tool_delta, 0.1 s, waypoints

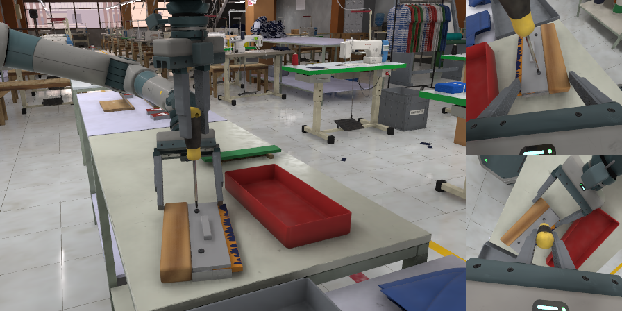R -77 192 749, 0 100 0, 70 0 72, 31. L -96 353 779, 10 64 -76, -99 1 -13, 111. Base. Camera 389, -1 31 95, 100 2 0

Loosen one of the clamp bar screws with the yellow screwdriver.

R500499503500500534469 L501501500499501500495 B500500500
